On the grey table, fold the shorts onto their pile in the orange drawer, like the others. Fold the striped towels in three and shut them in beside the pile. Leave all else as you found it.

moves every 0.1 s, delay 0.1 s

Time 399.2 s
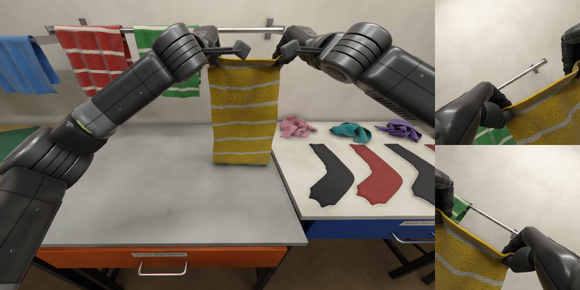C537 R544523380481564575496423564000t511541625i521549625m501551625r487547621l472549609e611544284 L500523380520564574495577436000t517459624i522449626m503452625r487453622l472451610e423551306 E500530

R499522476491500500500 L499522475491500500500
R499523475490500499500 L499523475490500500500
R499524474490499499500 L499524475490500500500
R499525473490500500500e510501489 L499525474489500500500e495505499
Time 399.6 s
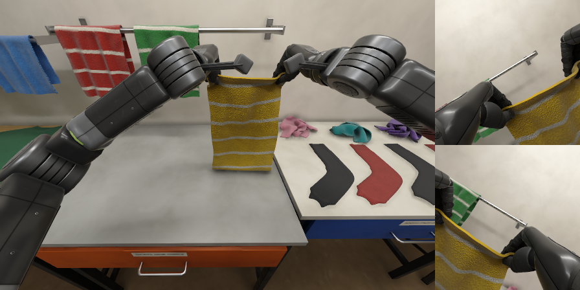C537 R544534369481572566496432573000t511541625i521549625m501551625r487547621l472549609e615546280 L500533369521572566495568427000t517459624i522449626m503452625r487453622l472451610e421555305 E500530

R499526473489500500500 L499526473489500501500e495504499
R499525473488500500500 L499526472489500501500
R499526472488500500500 L499527472488500500500
R499527473488500499500 L499527473488500500500
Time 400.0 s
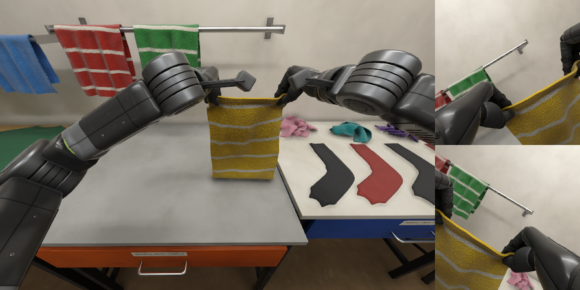C537 R544545358480582554496444583000t511541625i521549625m501551625r487547621l472549609e619547276 L500545358520582554494556417000t517459624i522449626m503452625r487453622l472451610e419557305 E500530

R499528472488499499500 L499527473488500500500
R499527472488499500500 L499527472488500500500
R499526472489500500500 L499527472488500500500
R499526473489500500500e506501492 L499526472489500501500e500509499
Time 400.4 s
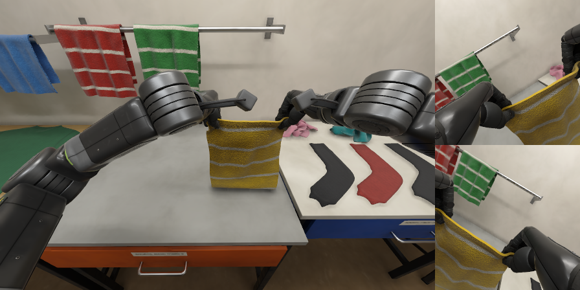C537 R544557346480589540496459591000t511541625i521549625m501551625r487547621l472549609e622549272 L499557346520589540495542409000t517459624i522448626m503452625r487453622l472451610e418562305 E500530

R499526474489500500500 L499526473489500501500e500508499
R499524475490500499500 L499524475489500500500e498506499
R499523475490500499500 L499524476490500500500e494499498
R499521477490500500500 L499521478491500500500e492492498
